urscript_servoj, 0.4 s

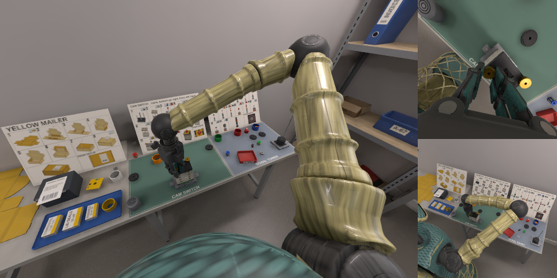R joints 120 33 64 130 -75 -68 -125, 518 -30 136, -1 0 -100, 55 -84 0, 23. Torso joints 541. Base. Camera 129 -31 636, 70 -27 -66, -36 -93 0
servoj([2.0901, 0.5736, 1.1141, 2.2694, -1.3154, -1.1854, -2.1759])
rq_move(203)
set_torso([0.541])
set_base([0.000, 0.000, 0.0000])

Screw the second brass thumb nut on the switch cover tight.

servoj([2.1563, 0.5244, 1.0436, 2.2637, -1.2752, -1.1125, -1.3590])
rq_move(214)
set_base([0.000, 0.000, -0.0003])
